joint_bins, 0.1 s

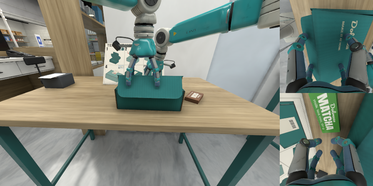R joints 88 28 -82 51 -90 57 91, 677 -99 68, 36 20 -91, -64 76 -8, 36, tips 0 -25 123, 25 0 123, 0 24 123, -25 0 123. L joints 100 15 -80 64 -86 84 107, 507 -43 122, 8 -1 -100, 79 61 6, 117, tips 0 64 125, 65 0 125, 0 -67 125, -62 0 124. Torso joints 367. Base. Head -4 24. Camera 170 -6 212, 91 -7 -41, -7 -100 0

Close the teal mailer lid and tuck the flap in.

128 128 128 128 128 128 128 73 128 128 128 128 128 128 128 128 128 128 128 128 127 124 129 120 132 133 123 255 128 129 127 128 128 127 128 128 127 126 128 127 128 128 128 128 128 128
